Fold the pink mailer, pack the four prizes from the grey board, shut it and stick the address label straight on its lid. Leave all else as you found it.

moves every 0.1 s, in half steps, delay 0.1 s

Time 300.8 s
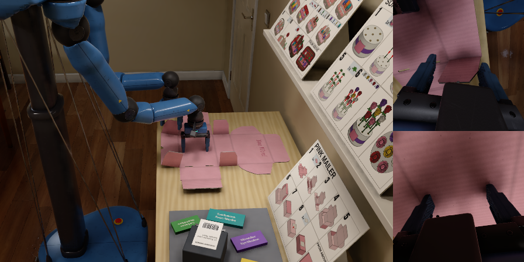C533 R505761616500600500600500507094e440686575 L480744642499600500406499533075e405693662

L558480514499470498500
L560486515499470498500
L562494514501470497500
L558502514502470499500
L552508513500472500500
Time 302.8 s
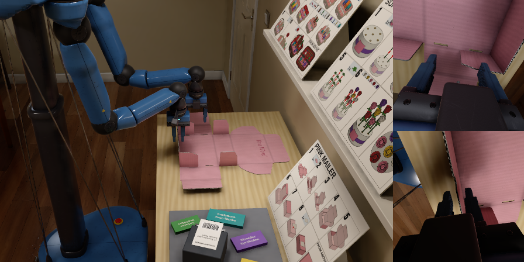C533 R487744609500600500600500507010e421692564 L505742648500600500400500493074e427690659

R503510501 L500504500
R502512499 L515478499500492500500
R502514499 L537452496500482500500
L568462495499470498500
R503516501 L588490496500460500500
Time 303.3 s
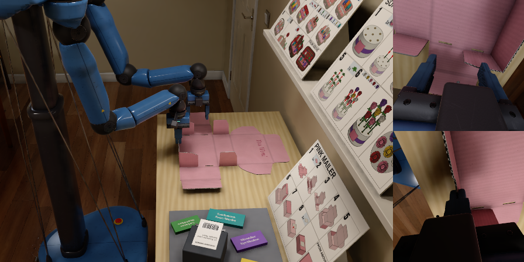C533 R487745609501600500600499507002e422692564 L511736647500600500401500484075e435687658

R503518501 L599502494500458500500
R502520499 L599502494500458500500
L599502494500456500500
R500522500 L592500494500458500500
L557500497499476498500
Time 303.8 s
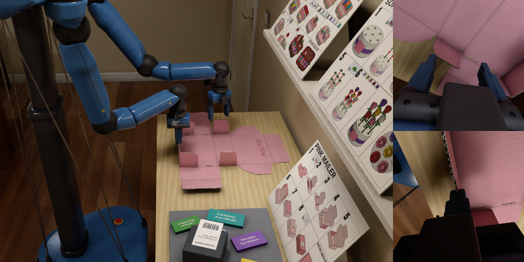C533 R487745609501600500600499507002e422692564 L537735646499600500416499445075e461671655

L521500500499492498500
hold
L503502501
hold
L504506500
